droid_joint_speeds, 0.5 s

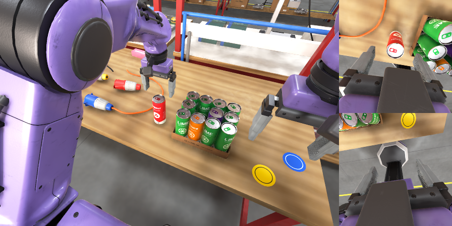R joints 147 38 74 109 98 118 -152, 356 -101 295, 0 0 -100, 0 -100 0, 94. L joints 154 -12 -11 91 39 -78 10, 532 253 175, 1 0 -100, 0 -100 0, 94. Torso joints 632. Camera 123 32 547, 62 27 -74, 40 -92 0

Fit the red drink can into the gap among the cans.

[0.00, 0.00, 0.00, 0.00, 0.00, 0.00, 0.00, 0.00, -0.02, 0.00, 0.01, 0.05, -0.02, 0.08, -0.04, 0.00, 0.000]
